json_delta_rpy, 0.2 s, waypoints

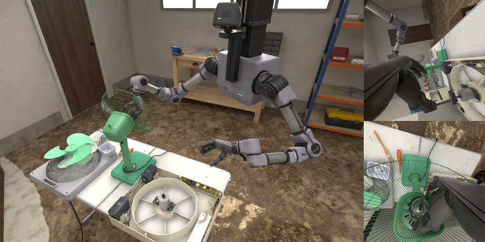R 628 -314 390, 91 14 -39, -42 27 -87, 48, tips 15 3 124, 24 90 125, 5 43 74, -11 40 66, -27 37 59. L 407 176 303, 86 -18 -47, 17 98 -7, 75, tips 15 -2 124, 25 -92 125, 5 -92 125, -15 -92 121, -37 -91 108. Base. Camera 930 772 1021, -45 -71 -53, -83 55 -3

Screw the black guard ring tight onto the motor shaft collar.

{"right": {"position": {"x": -0.6, "y": 0.1, "z": -2.6}, "rotation": {"roll": -34.6, "pitch": -14.8, "yaw": 16.9}, "grip": 0.51, "thumb": {"thumb_x": 0.1, "thumb_y": -0.6, "thumb_z": 0.0}, "index": {"index_x": -0.6, "index_y": 0.5, "index_z": -0.1}, "middle": {"middle_x": 0.0, "middle_y": 0.0, "middle_z": 0.1}, "ring": {"ring_x": -0.1, "ring_y": -0.1, "ring_z": 0.0}, "little": {"little_x": 0.4, "little_y": 0.1, "little_z": -0.8}}, "left": {"position": {"x": 0.1, "y": 0.5, "z": 0.0}, "rotation": {"roll": 0.0, "pitch": -0.1, "yaw": -0.1}, "thumb": {"thumb_x": 0.1, "thumb_y": 0.7, "thumb_z": 0.1}, "index": {"index_x": 0.0, "index_y": 0.1, "index_z": -0.1}, "middle": {"middle_x": 0.0, "middle_y": -0.2, "middle_z": 0.0}, "ring": {"ring_x": 0.2, "ring_y": -0.1, "ring_z": 0.0}, "little": {"little_x": 0.2, "little_y": -0.2, "little_z": 0.3}}, "base": {"forward": 0.0, "left": -0.1, "turn_left": 0.0}}
